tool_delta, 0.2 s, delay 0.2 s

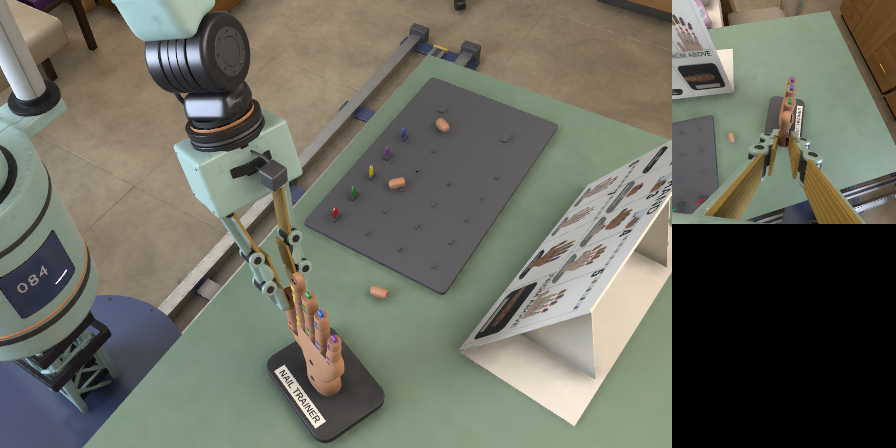R -103 793 536, 20 94 -27, -82 1 -58, 19. Base. Camera 968, -4 78 63, 100 5 0

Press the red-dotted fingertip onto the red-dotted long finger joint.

R497500511500500500491 B500500500
